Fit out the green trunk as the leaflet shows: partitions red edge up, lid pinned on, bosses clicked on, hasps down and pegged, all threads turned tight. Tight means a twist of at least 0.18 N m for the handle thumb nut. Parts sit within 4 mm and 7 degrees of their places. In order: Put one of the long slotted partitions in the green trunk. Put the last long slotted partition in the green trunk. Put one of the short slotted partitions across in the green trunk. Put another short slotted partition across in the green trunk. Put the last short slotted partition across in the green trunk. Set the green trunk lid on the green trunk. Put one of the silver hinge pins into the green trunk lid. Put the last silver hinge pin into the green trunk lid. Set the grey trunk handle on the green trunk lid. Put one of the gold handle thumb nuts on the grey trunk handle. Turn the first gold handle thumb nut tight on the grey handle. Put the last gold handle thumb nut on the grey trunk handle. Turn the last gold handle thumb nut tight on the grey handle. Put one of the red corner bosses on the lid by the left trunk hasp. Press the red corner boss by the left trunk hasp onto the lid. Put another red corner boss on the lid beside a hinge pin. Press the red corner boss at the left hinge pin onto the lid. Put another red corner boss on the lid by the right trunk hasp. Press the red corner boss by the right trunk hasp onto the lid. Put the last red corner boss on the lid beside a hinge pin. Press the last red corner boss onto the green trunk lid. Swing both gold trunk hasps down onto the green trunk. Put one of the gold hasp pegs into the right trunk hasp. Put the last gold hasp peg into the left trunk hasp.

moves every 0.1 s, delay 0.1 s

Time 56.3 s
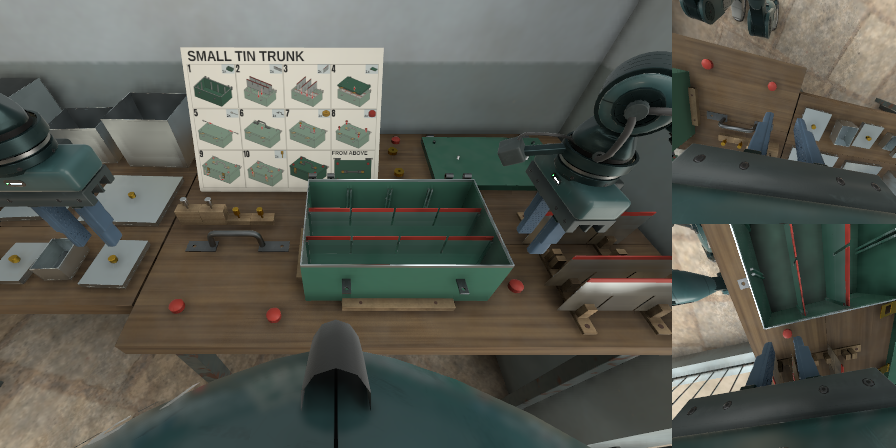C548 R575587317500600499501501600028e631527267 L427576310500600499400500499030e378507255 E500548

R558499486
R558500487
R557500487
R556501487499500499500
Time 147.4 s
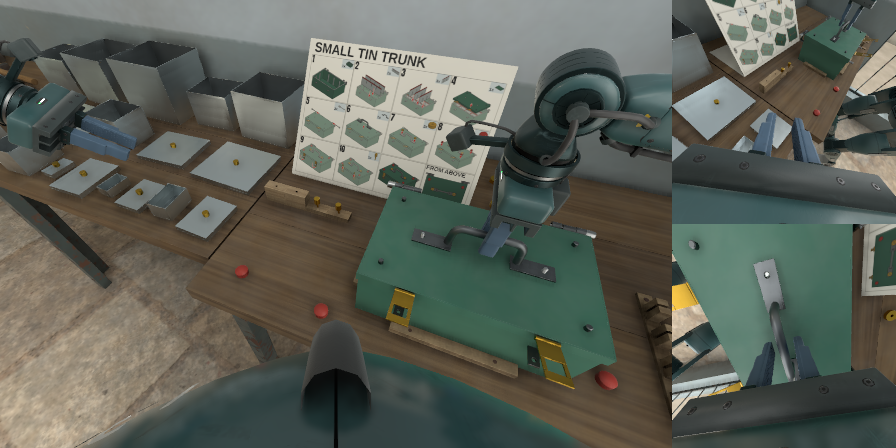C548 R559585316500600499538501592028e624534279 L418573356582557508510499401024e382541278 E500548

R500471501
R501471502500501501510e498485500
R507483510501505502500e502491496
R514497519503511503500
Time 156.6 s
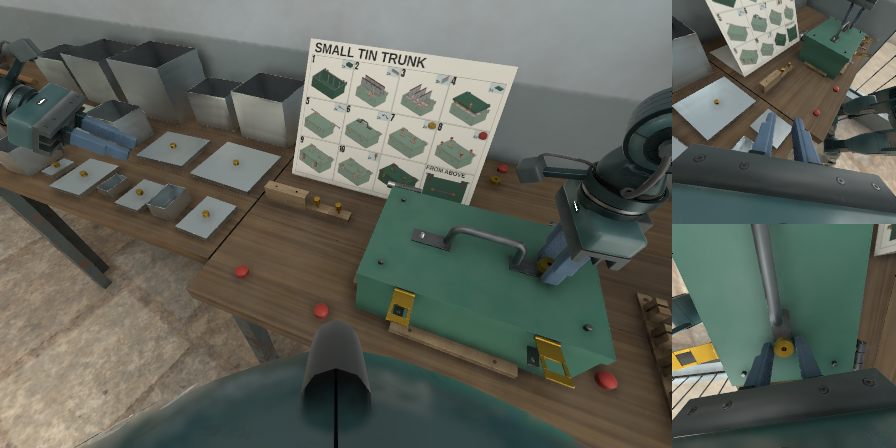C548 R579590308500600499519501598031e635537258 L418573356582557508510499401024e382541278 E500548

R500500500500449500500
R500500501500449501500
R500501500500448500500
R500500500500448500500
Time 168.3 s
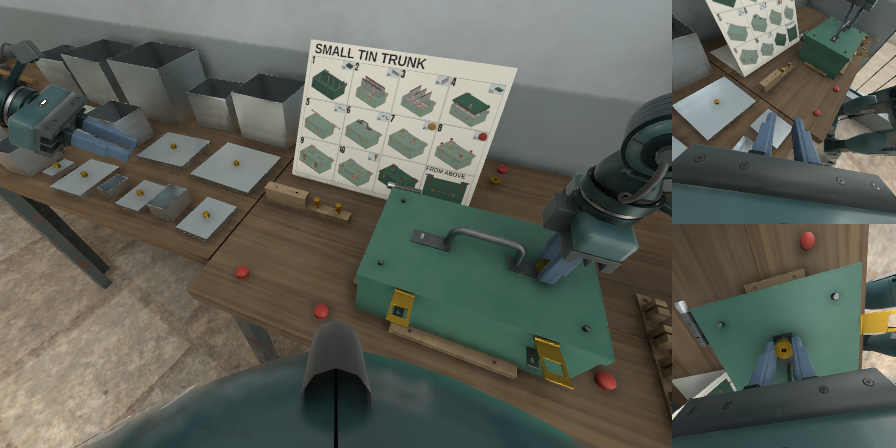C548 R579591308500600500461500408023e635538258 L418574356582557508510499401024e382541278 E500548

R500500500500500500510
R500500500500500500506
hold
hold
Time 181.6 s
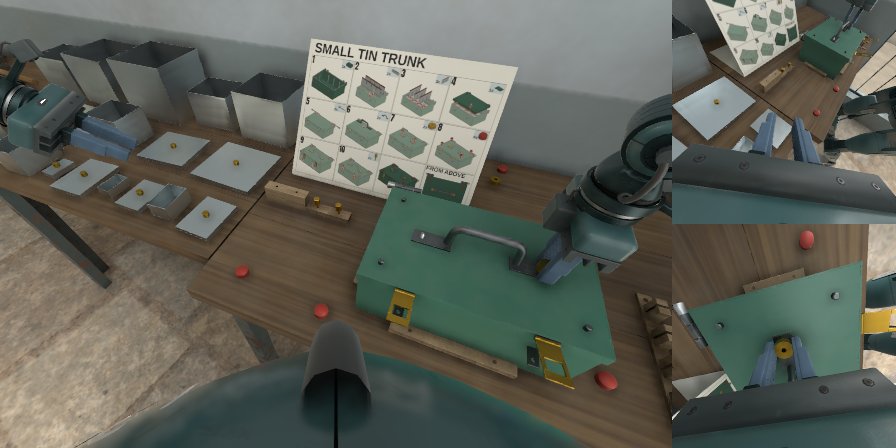C548 R579591308500600500460499408023e635538258 L418573356582557508510499401024e382540278 E500548

hold
hold
R500500500500496500500
R500500500500476500500
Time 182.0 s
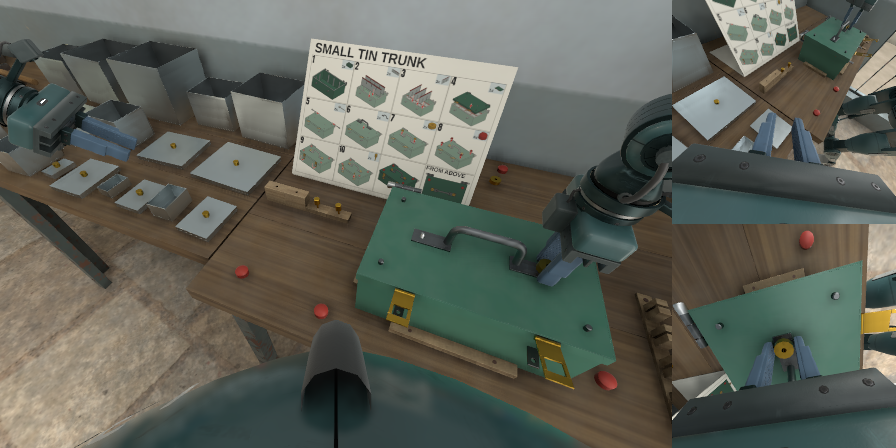C548 R579591308500600500460499408029e635538258 L418573356582557508510499401024e382540278 E500548

R500500500500454500500e500497501
R500500500500445500500
R500500500500444500500
R500501500500443500500
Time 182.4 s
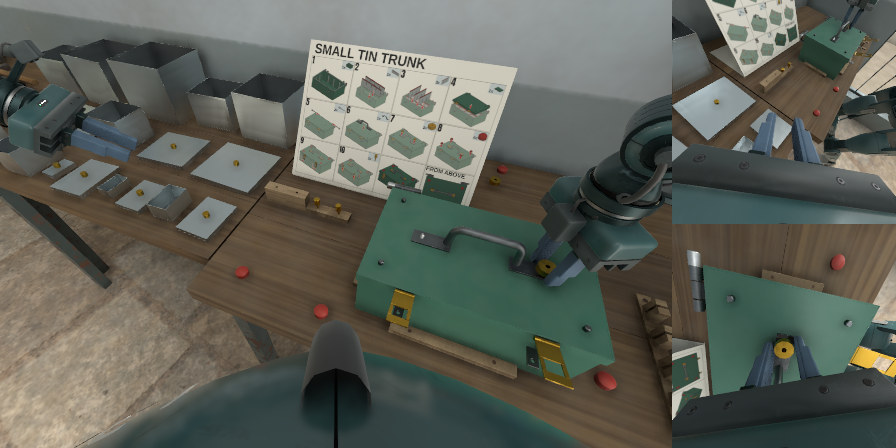C548 R579592308499600499516499401029e635538258 L418574356582557508510499401024e382540278 E500548

R500500500500443500500
R500499500500443500500
R500500500500444500500
R500500500500444500500e500498501
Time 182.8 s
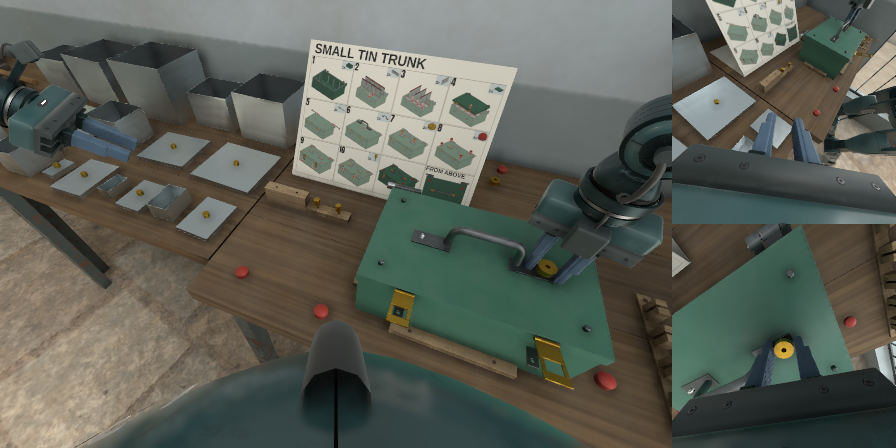C548 R579592308500600499585500448029e635538258 L418574356582557508510499401024e382540278 E500548

R500500500500444500500 Le500503499
R500500500500444500500
R500500500500444500500e501498500
R500500500500443500500
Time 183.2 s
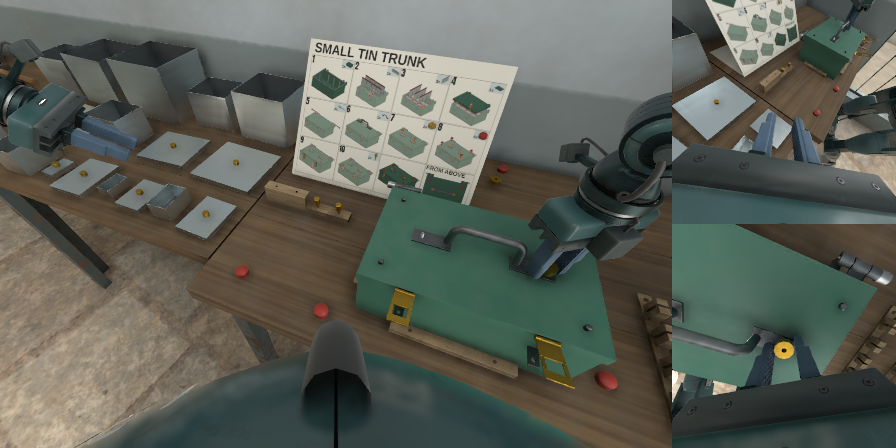C548 R579591308500600499596500529029e635538258 L418573356582557508510499401024e382541277 E500548

R500500500500443500500
R500500500500444501500
R500500500500444501500
R500500500500444500500
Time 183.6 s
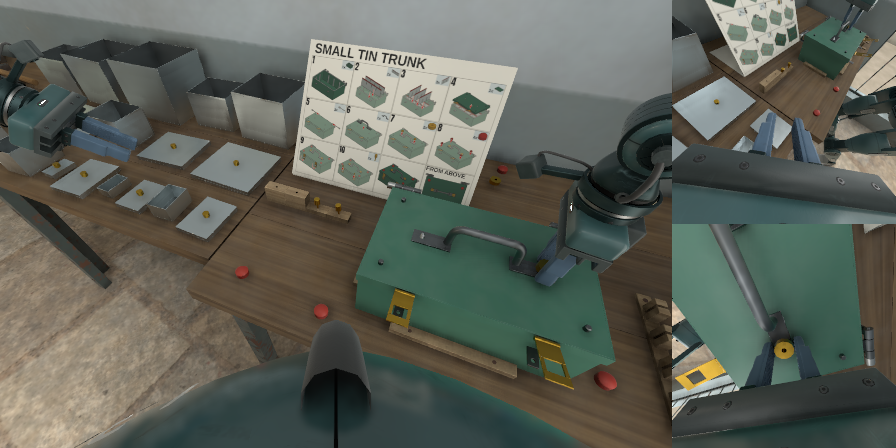C548 R579592308500600499540501592029e635538258 L418574356582557508510499401024e382541277 E500548

R500500500500443500500
R500500500500444500500e501497500
R501500500500444500500
R500500500500443500500
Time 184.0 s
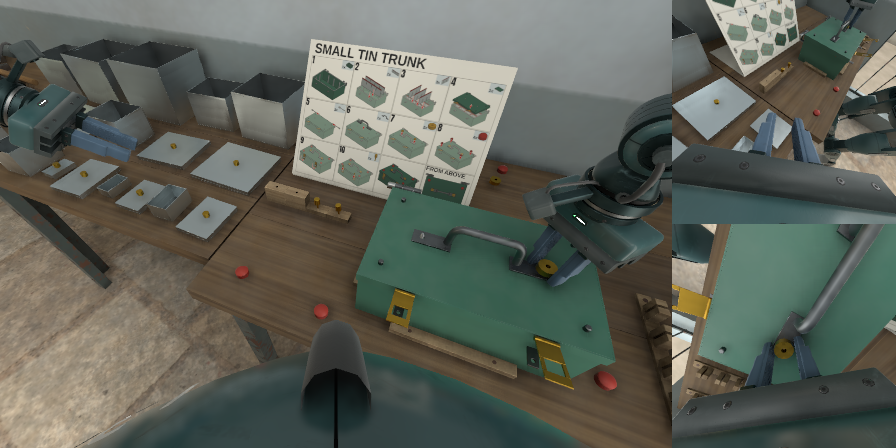C548 R579592308500600499457501591029e635538258 L418574356582557508510499401024e382541278 E500548

R500500500500447500471
R500500500500467500500
R500500500500488500500
hold
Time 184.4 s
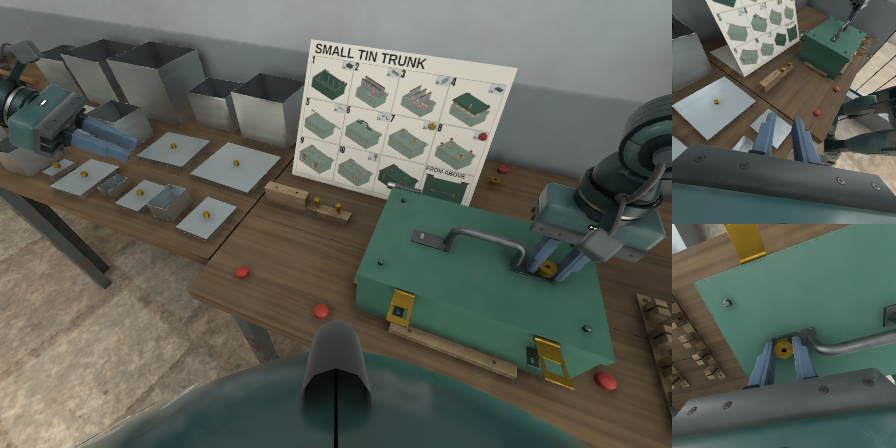C548 R579592308500600499409500541023e635538258 L418574356582557508510499401024e382541278 E500548

R500500500500504500500
R500500500500523500500
R500500500500542500500
R500500500500551500500
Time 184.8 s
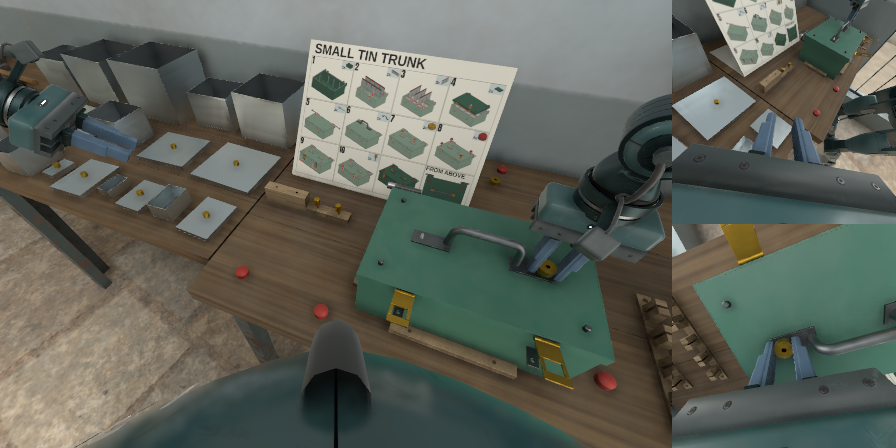C548 R579592308500600499411500545023e635538258 L418574356582557508510499401024e382541278 E500548

R500500500500553500500e501497501
R500500500500553500500
R500500500500553500500
R500500500500553500500
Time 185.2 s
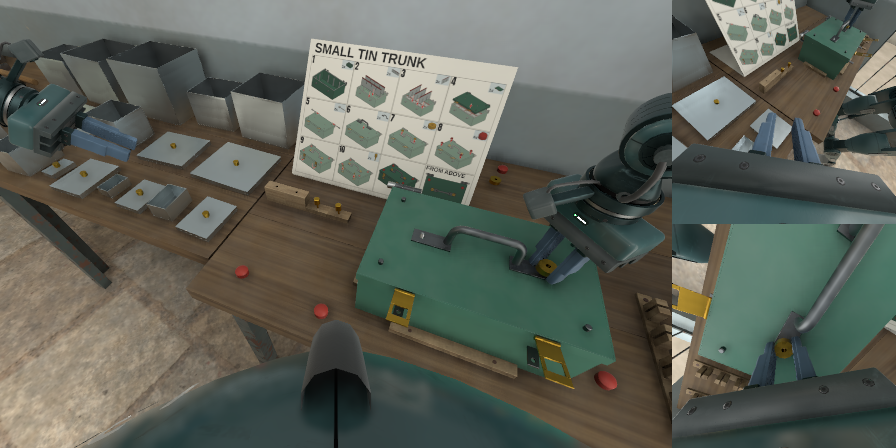C548 R579591308500600499477501597023e635537258 L418573356582557508510499401024e382541278 E500548

R500500500500553500500
R500500500500553500500
R500500500500553500500
R500500500499553500500e500497501
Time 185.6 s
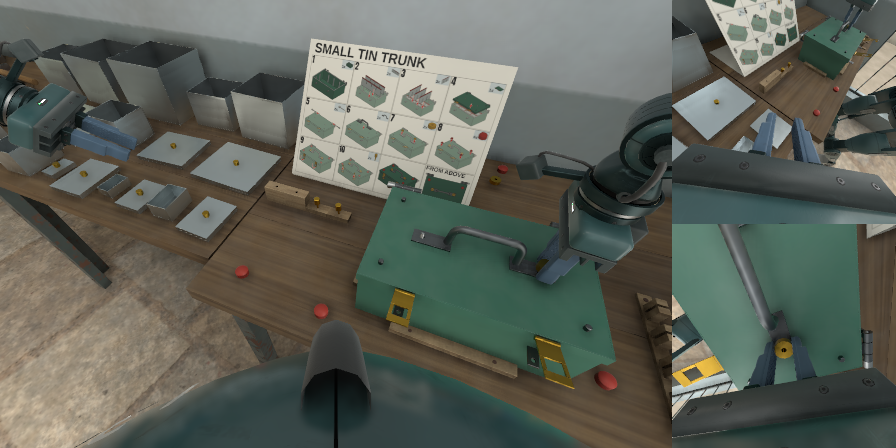C548 R579591308500600499554501584023e635538258 L418573356582557508510499401024e382541278 E500548

R500500500499552500500
R500500500500552500500
R500500500500553500500
R500500500500553500500
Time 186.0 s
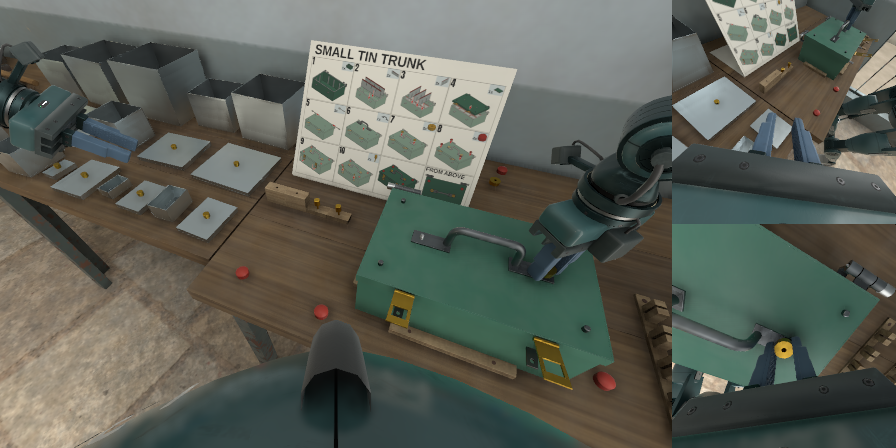C548 R579592308500600499598501520023e635538258 L418574356582557508510499401024e382541278 E500548

R500500500500550500500
R500500500500531500500
R500500500500512500500
hold
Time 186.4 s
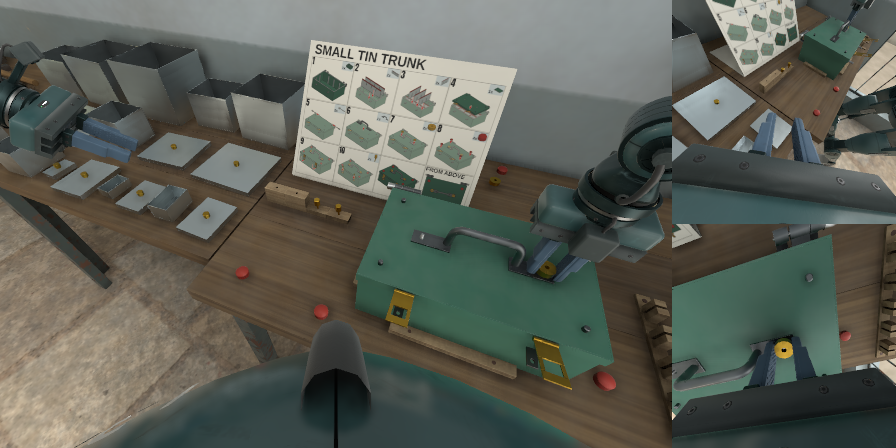C548 R579592307500600499590500457023e635539258 L418574356582557508510499401024e382541278 E500548

hold
R500500500500501500510
R500500500500501500508
hold
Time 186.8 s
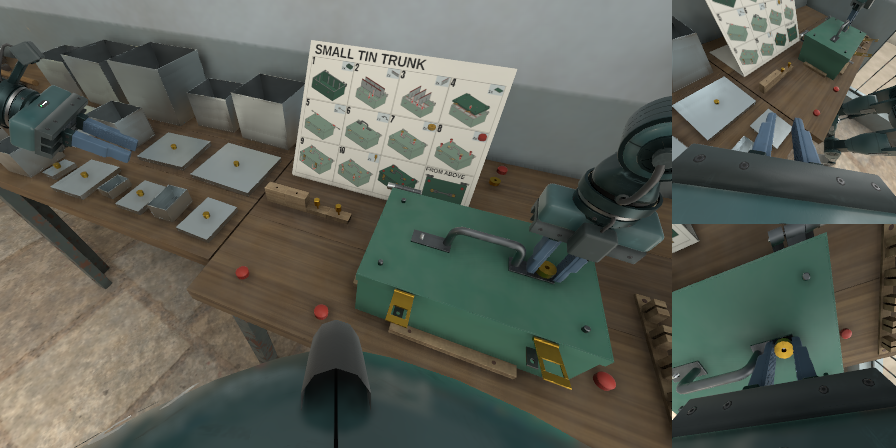C548 R579592308500600499589500455028e635539258 L418574356582557508510499401024e382541278 E500548

hold
hold
hold
R500490500
R500479501500500500507
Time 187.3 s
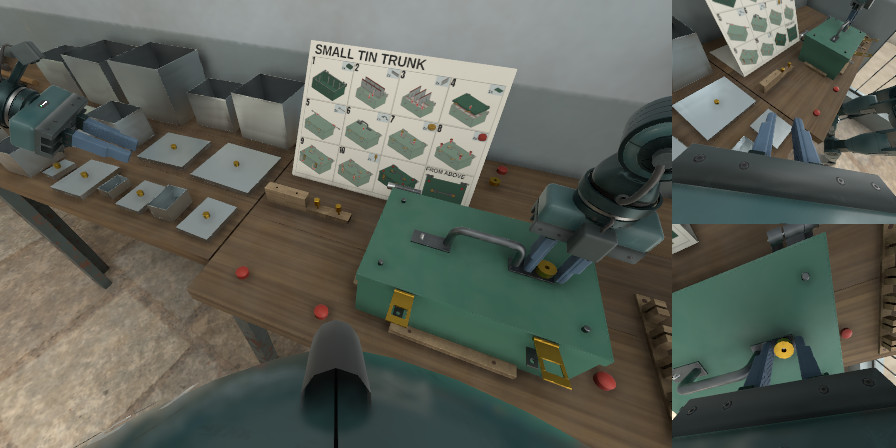C548 R579592307500600499589500454031e635539258 L418574356582557508510499401024e382541278 E500548

R501468506501499500500e499490504 Le499500500
R504464515502497500500e497488508
R510479532504492499500 Le500502499
R515499549507488499500
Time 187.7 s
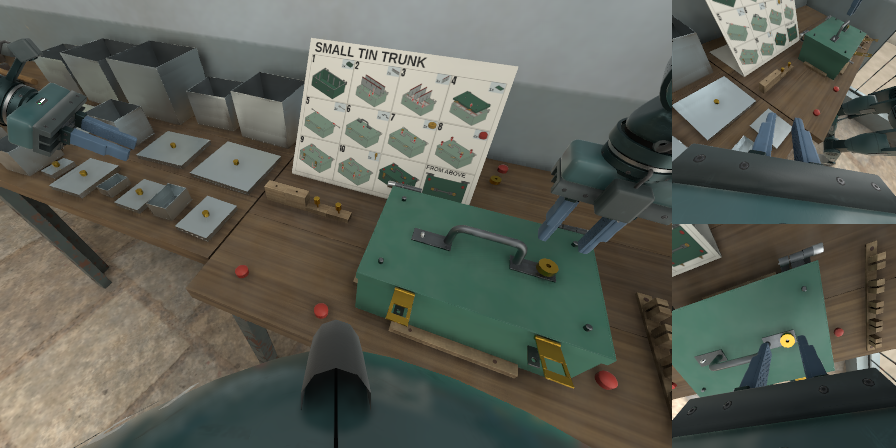C548 R580577313500600502591501458038e634534260 L418573356582557508510499401024e382540278 E500548

R517508558509487499500
R516508559509487498500
R516508558509486498500e490500520
R517509559510486499500
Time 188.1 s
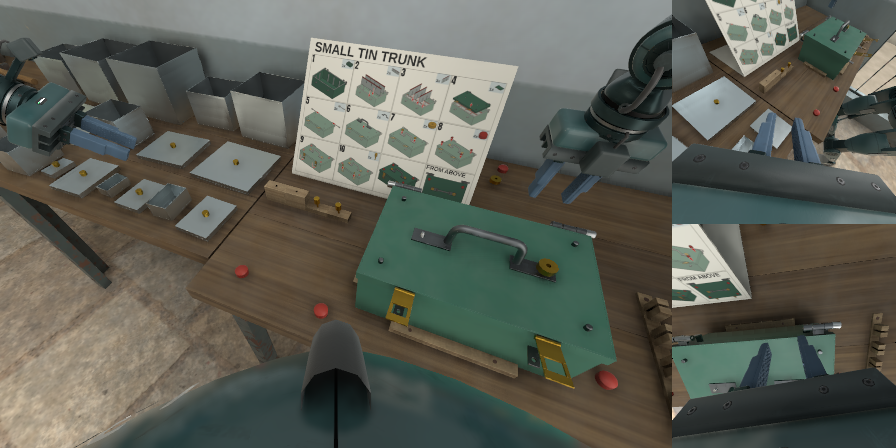C548 R586579334500599512596503474038e631535268 L418573356582557508510499401024e382540278 E500548

R517508559510486499500
R516509558510486498500
R516508558510487498500
R517509558510487498500
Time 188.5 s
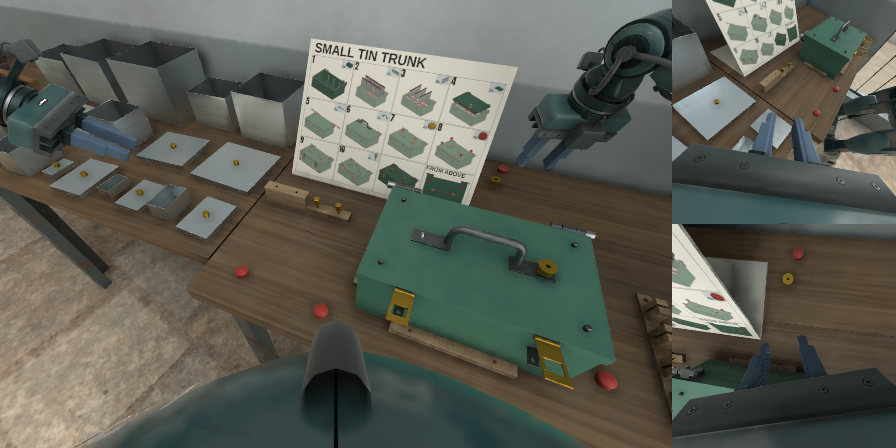C548 R594583363497596527600504498038e625536278 L418573356582557508510499401024e382540277 E500548

R516513555510487498500
R513519549508489499500
R509528534506492499500
R505537518504496499500
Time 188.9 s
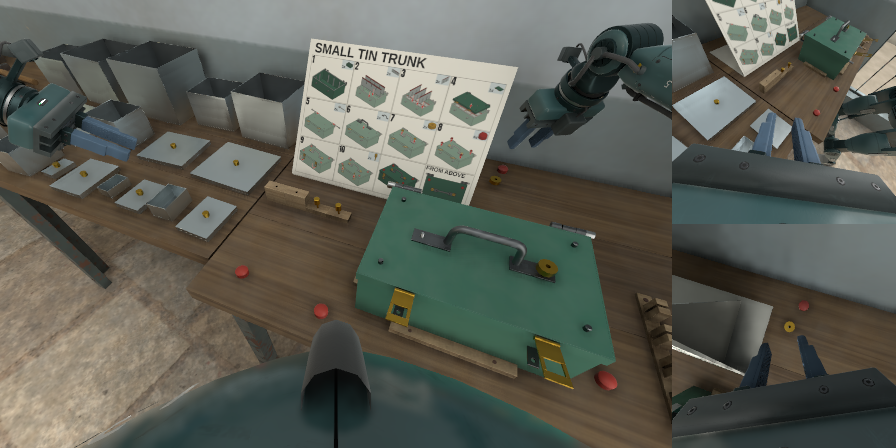C548 R600588383493593536599502514038e615540289 L418573356581557508510499401024e382540278 E500548

R503541507
R501541502
R500534500
R500525499
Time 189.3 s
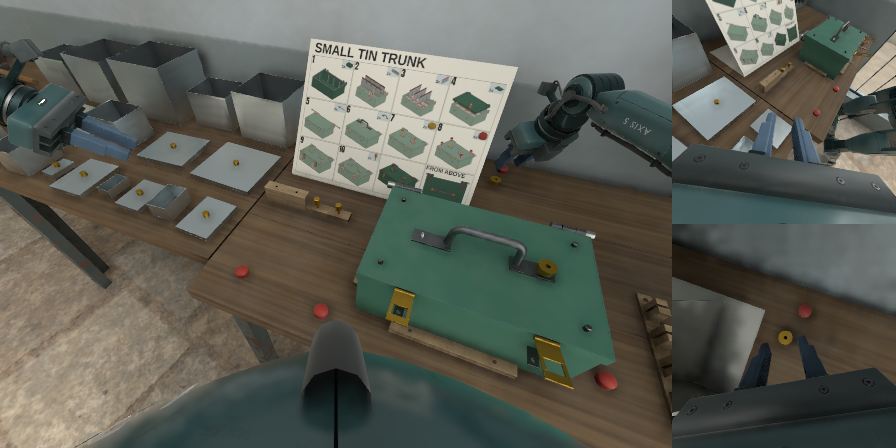C548 R601607388492592539598501518038e611547292 L418573356582557508510499401024e382540277 E500548

R500513500
R500504500
R500500500500499500500
hold
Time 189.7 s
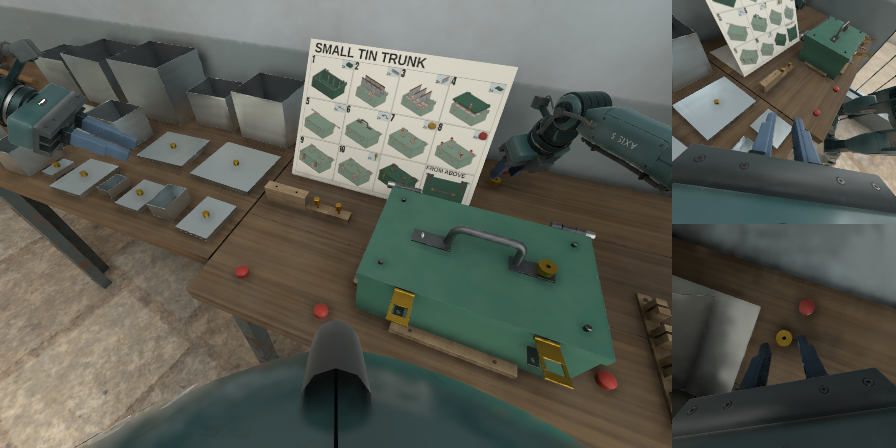C548 R601611388492592539598501518038e610550292 L418573356582557508510499401024e382540277 E500548

hold
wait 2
R499508503500499500500
R499515506500498500500
R498518508500498500500
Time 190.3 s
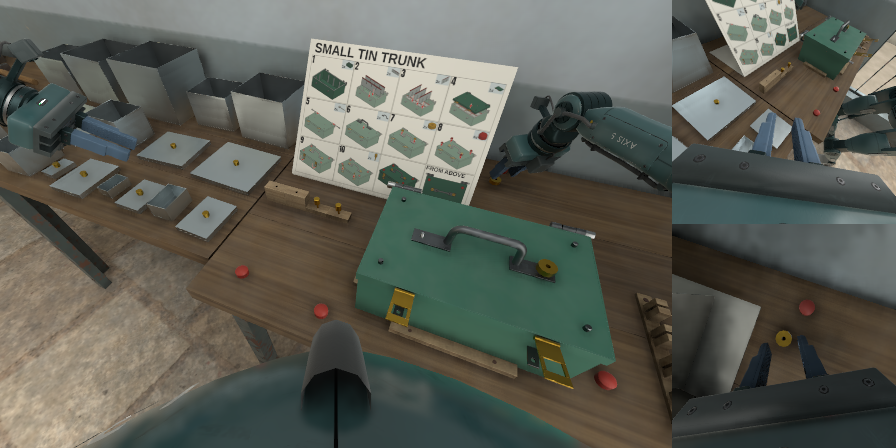C548 R601612388492592539598501519038e609551293 L418573356582557508510499401024e382540278 E500548

R498515507500498500500
R499510504
hold
hold
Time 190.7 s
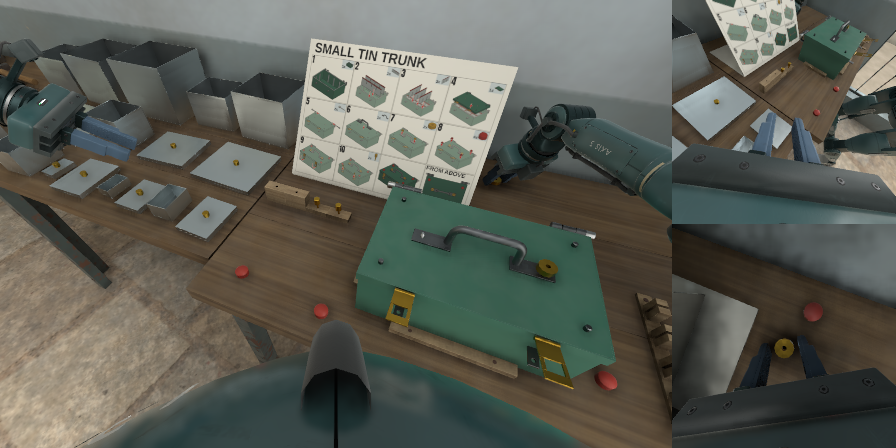C548 R601619391490592539598501522038e604554296 L418573356582557508510499401024e382540277 E500548

R500499500501500500462
hold
hold
hold
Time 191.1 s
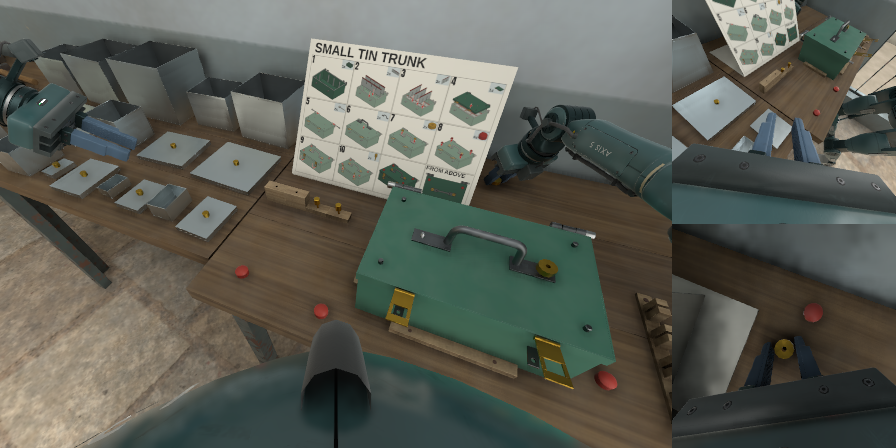C548 R601619391490591539598501522026e604554296 L418573356582557508510499401024e382540278 E500548

hold
hold
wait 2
R500494500
R501487500
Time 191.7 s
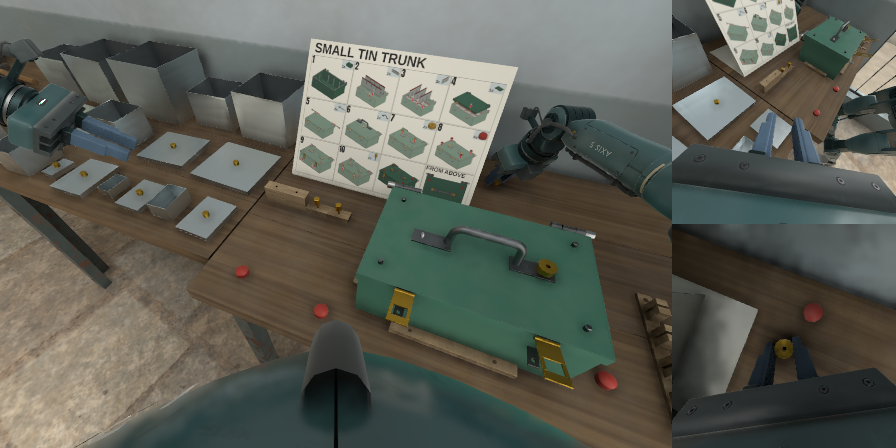C548 R601619391490591539598501522024e604554296 L418573356582557508510499401024e382540277 E500548

R505482498
R509479496
R512475495
R510472493
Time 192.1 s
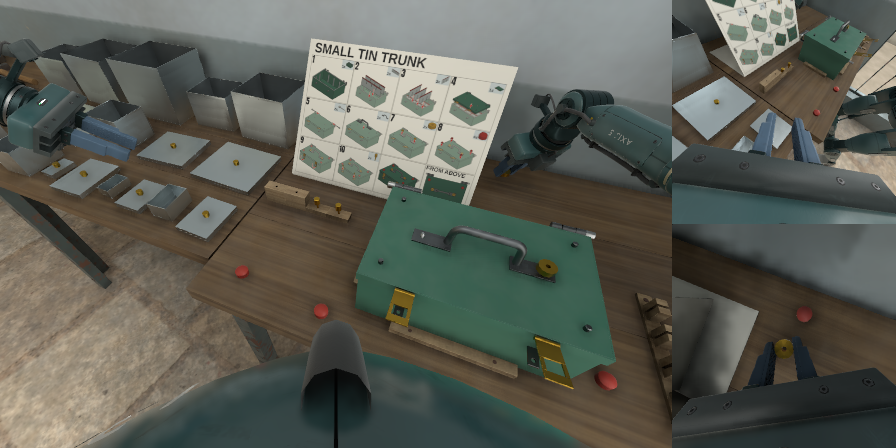C548 R603610390490591539598501522024e607551294 L418573356582557508510499401024e382540277 E500548

R504471486
R497470480
R495461483e518481486
R494454488499499500500e510479493
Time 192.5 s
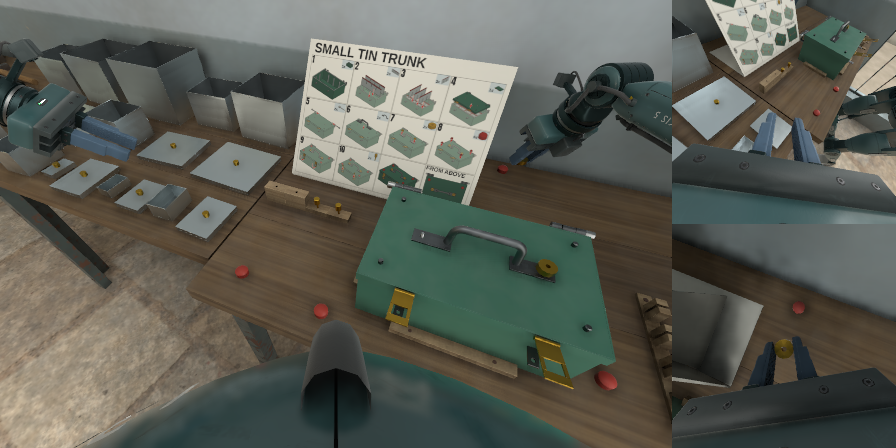C548 R605599385490591540598501522024e616545288 L418573356582557508510499401024e382540278 E500548

R485456485499494500500e509482492
R473463478500489500500e512486487
R463479469500485500500
R457494463500482500500
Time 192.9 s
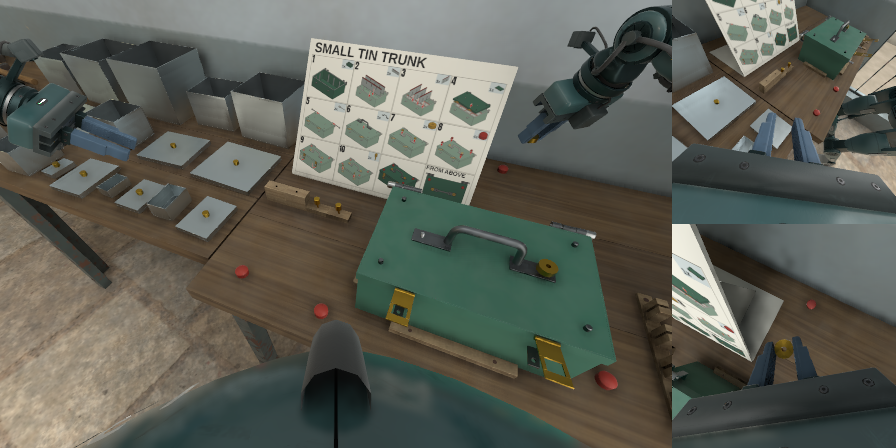C548 R596579375487591538594500533024e621537283 L418573356582557508510499401024e382540278 E500548

R454501461500480501500
R452502460499480501500
R452501460499480501500
R452501459500480500500
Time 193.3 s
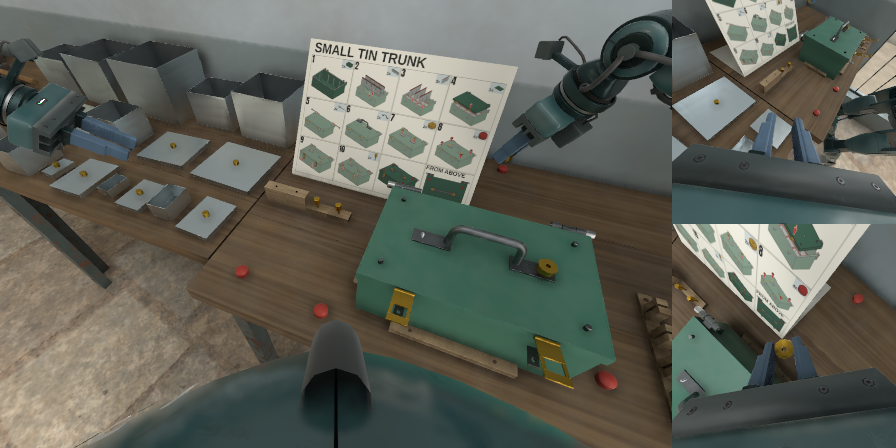C548 R576579358476592532581500559024e626538276 L418573356582557508510499401024e382540278 E500548

R453501459500480500500
R453502460499480501500
R452502459499480501500e497500505
R453502460500480501500e496498507
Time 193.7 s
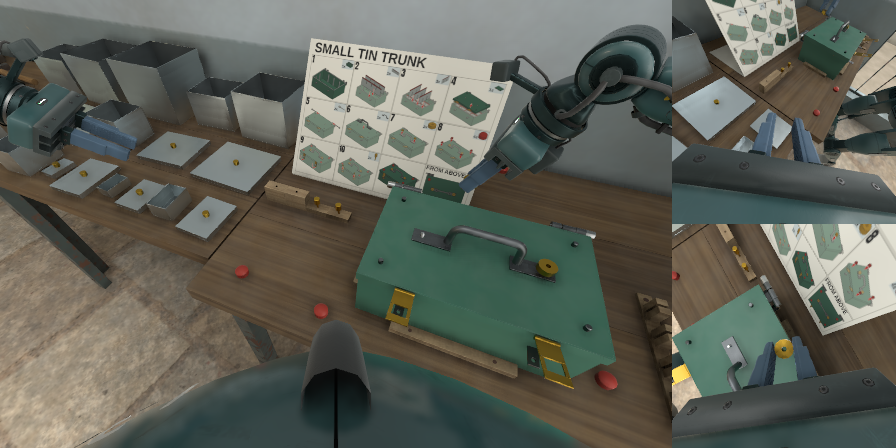C548 R555579340467592524560501580024e627539275 L418573356582557508510499401024e382540278 E500548

R457505462500482500500
R464511468499485500500
R479517482499491501500
R493519494500497501500
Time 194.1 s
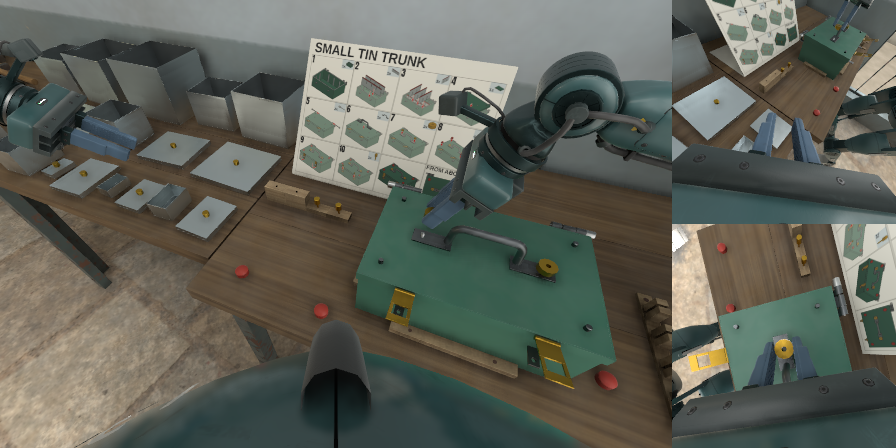C548 R538583325463592515539501592024e624539279 L418573356582557508510499401024e382540278 E500548

R499512500
R501504501
hold
hold
hold
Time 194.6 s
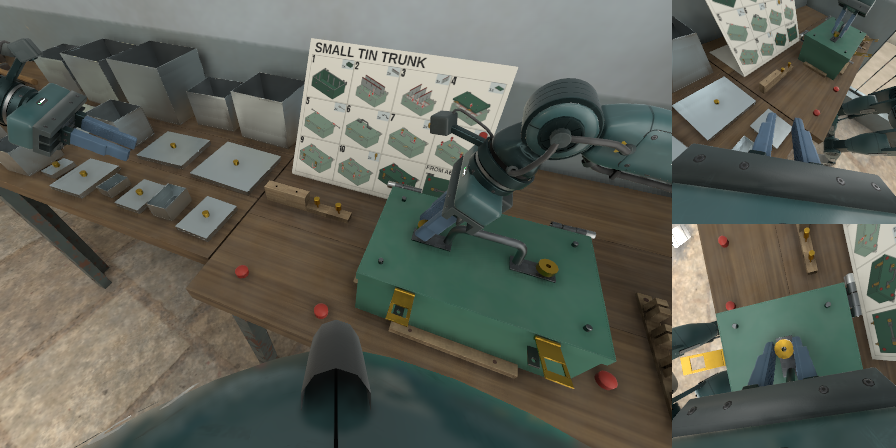C548 R538587324462591515538501593024e624541279 L418573356582557508510499401024e382540278 E500548

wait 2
R500502501
R499504501499500501500
R499506501
R500506500
hold
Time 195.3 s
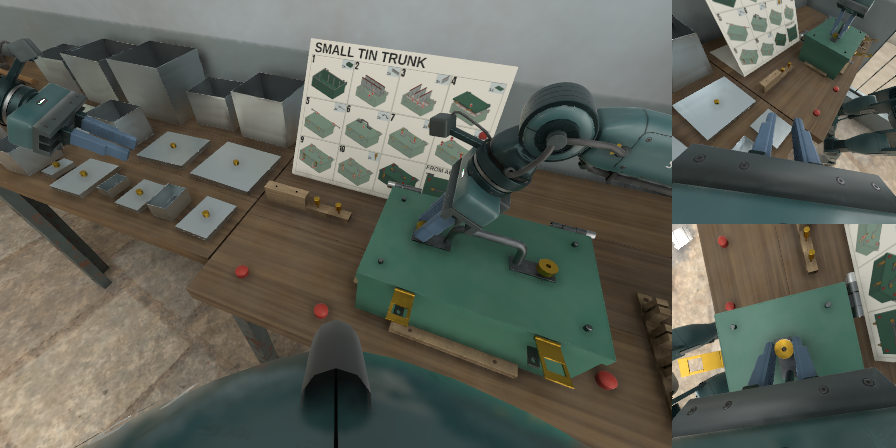C548 R537589325461591514538502593024e624542280 L418573356582557508510499401024e382540277 E500548

hold
hold
hold
R501500500500500500510
R501500500500500500507
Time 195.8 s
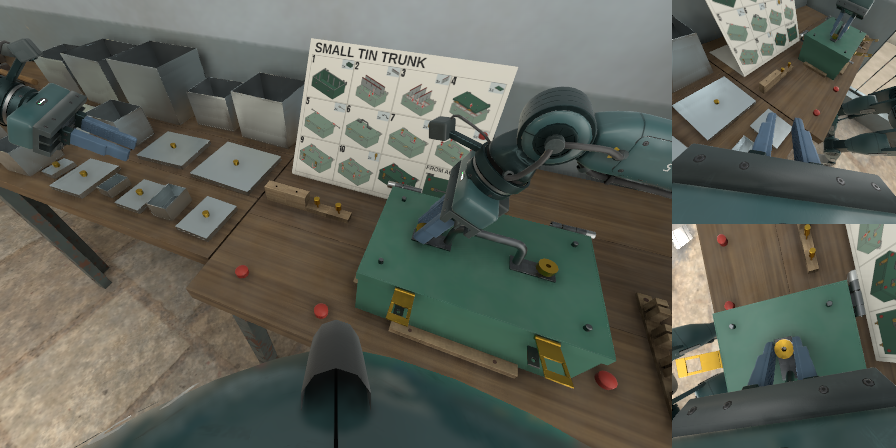C548 R538589325461591514538502593024e624542279 L418573356582557508510499401024e382540278 E500548

hold
hold
R499500500499500498500
R499500500496500488500
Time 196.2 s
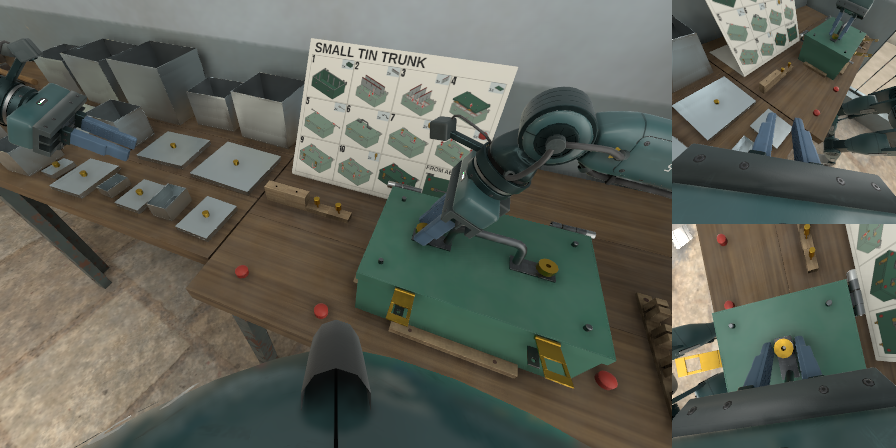C548 R538589325461591514538502593031e624542279 L418573356582557508510499401024e382540278 E500548

R499501501492500478500
R501502500490500474500
R503502499491496475500
R503500499496478485500
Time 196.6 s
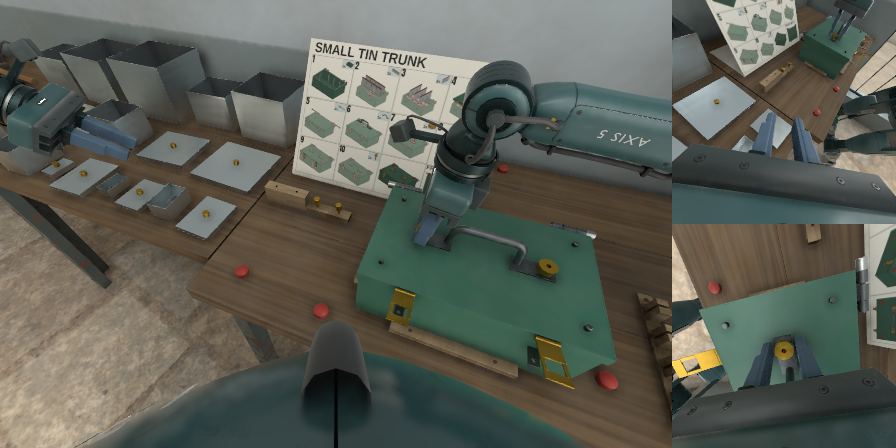C548 R538590325487599504538502593031e613538291 L418573356582557508510499401024e382540277 E500548

R501500499499459495500e493496506
R501500499500450500500
R500500500500449500500
R500501501500449500500
